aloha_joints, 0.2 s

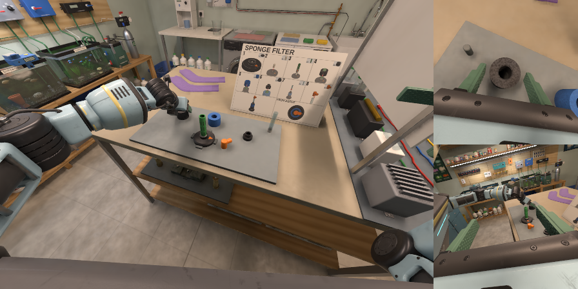R joints 61 26 35 136 -71 95 -4, 360 -254 334, 40 91 -7, 92 -40 2, 110. L joints 111 28 -89 67 -124 52 46, 767 197 56, 67 -5 -74, -8 -100 -1, 73. Torso joints 394. Camera 198 4 447, 67 3 -74, 5 -100 0
[1.934, 0.484, -1.558, 1.173, -2.164, 0.915, 0.801, 0.67, 1.057, 0.457, 0.604, 2.381, -1.245, 1.657, -0.064, 1.00, 0.394]

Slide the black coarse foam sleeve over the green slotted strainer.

[1.914, 0.464, -1.560, 1.127, -2.170, 0.884, 0.788, 0.67, 1.057, 0.457, 0.604, 2.381, -1.245, 1.657, -0.064, 1.00, 0.394]
